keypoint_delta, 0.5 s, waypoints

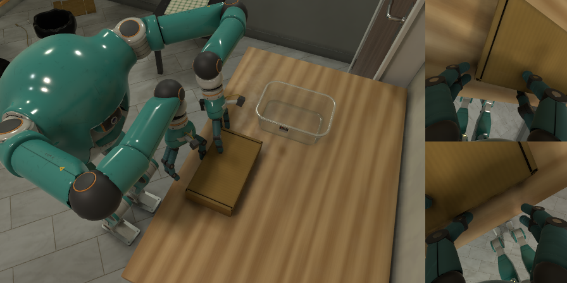R -64 787 476, 16 95 -28, -76 -6 -64, 83, tips 0 -50 145, 12 51 147, -12 50 147. L 33 774 568, 18 95 -25, -12 -23 -97, 92, tips 0 56 145, 12 -53 147, -12 -53 147. Base. Camera 818, 0 82 58, 100 -1 0

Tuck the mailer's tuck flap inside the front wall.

R501501499514499507488498492t500486498i500500500m500500500 L501510496496512524495496497t500490501i500500500m500501500 B500500500
